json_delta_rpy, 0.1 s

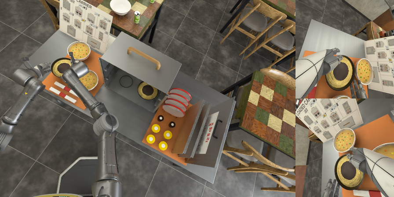R 856 111 154, 15 92 -36, 63 -37 -68, 38, tips 30 104 101, 29 155 105, 5 162 115, -19 156 105. L 845 150 155, 57 -73 -37, -37 -63 68, 39, tips 30 -104 101, 29 -155 105, 4 -166 110, -19 -157 105. Base. Camera 312 -280 1077, 33 -16 -93, -1 -99 17

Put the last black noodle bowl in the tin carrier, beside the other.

{"right": {"position": {"x": -0.4, "y": 2.1, "z": -3.5}}, "left": {"position": {"x": 0.2, "y": -2.1, "z": -3.5}}}
